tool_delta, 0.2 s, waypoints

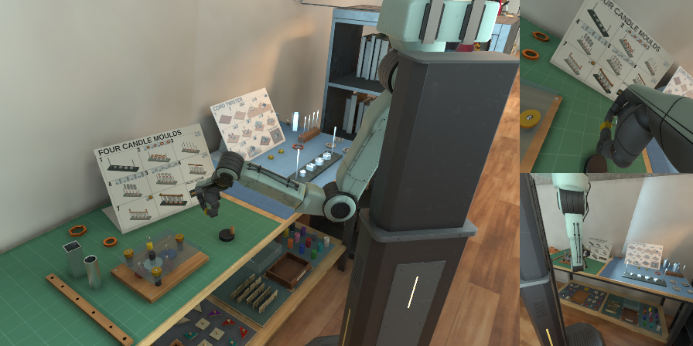R -153 733 1068, 0 100 1, -54 -1 84, 4, tips 22 39 128, 25 69 131, 8 54 76, -14 52 68. Base. Camera 821, 1 47 88, 100 -3 0

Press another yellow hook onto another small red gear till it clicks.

R545472496501500501496t501508497i501491496m500500500r500500500
